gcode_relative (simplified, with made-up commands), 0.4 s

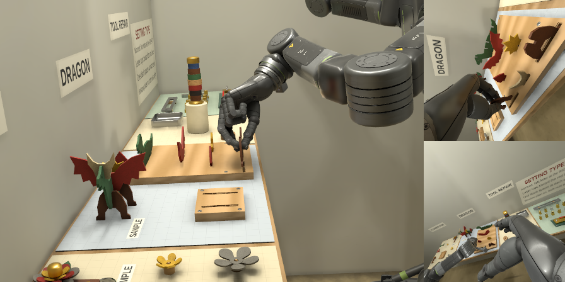R 293 -31 368, 9 89 -45, 99 -14 -9, 96, tips 15 -12 123, 21 106 124, 4 106 125, -13 107 122, -28 104 102. L 457 350 49, -8 62 -78, -99 -11 2, 0, tips 15 -41 124, 23 -55 125, 5 -55 125, -10 -40 60, -21 -40 55. Base. Camera 301 1262 325, 22 -94 -28, -98 -21 -6

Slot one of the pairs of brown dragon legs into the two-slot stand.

T1 G91 G1 X-0.8 Y0.1 Z0.2
T2 G91 G1 X0.9 Y44.9 Z9.9 A0.1 B4.2 C-22.8 S0.0
T2 M100 (ring) 0.1 -1.0 -1.8
T2 M100 (little) 0.0 -0.5 -1.4
